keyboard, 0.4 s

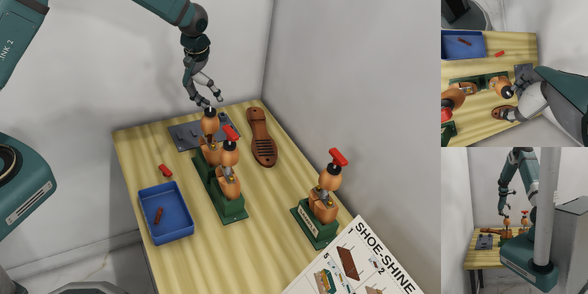R -3 631 841, 62 76 -21, -63 64 44, 48, tips 15 15 124, 21 78 125, 4 78 125. Base. Camera 1687, 3 69 72, 100 -4 0

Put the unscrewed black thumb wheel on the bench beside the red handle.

> a2 f4 w1 i15 e44
